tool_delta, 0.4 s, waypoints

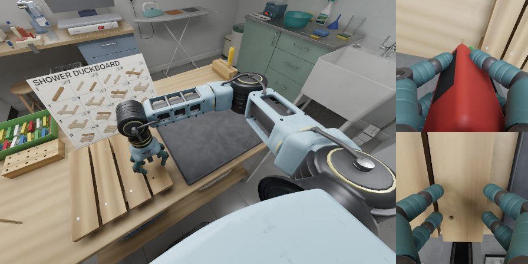R -162 469 232, -3 100 -2, 86 4 51, 42, tips 19 -27 131, 19 31 131, -19 32 131, -19 -32 131. L -450 292 44, 0 100 0, 73 0 68, 15, tips 22 15 128, 19 -16 130, -19 -15 129, -19 18 131. Base. Head -32 52. Camera 554, 0 78 62, 100 0 0

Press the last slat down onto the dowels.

R469504502497501500481t500509499i500486498m500486498r500514498 L500500499500500500485t497470482i497543469m498543462r497454466 B500500500
